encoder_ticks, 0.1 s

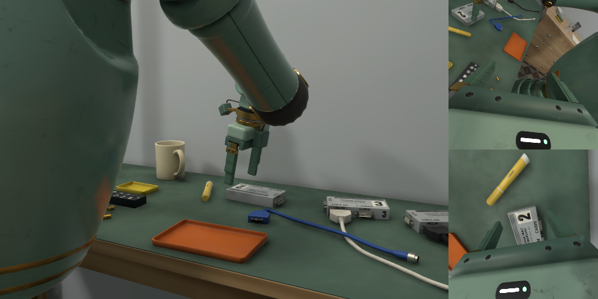R joints 60 14 -43 59 82 -107 -15, 604 -153 56, 4 17 -98, 97 -24 0, 92. L joints 55 61 -58 122 135 -65 163, 368 106 229, -15 -85 -51, -93 -5 37, 110. Torso joints 297. Camera -357 -458 311, 92 33 -19, 34 -94 0
2727,2211,1563,2723,2980,829,1872,92,2676,2741,1385,3440,3582,1310,3908,110,297

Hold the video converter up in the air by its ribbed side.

2725,2206,1562,2712,2970,842,1861,92,2676,2741,1385,3440,3582,1310,3908,110,297
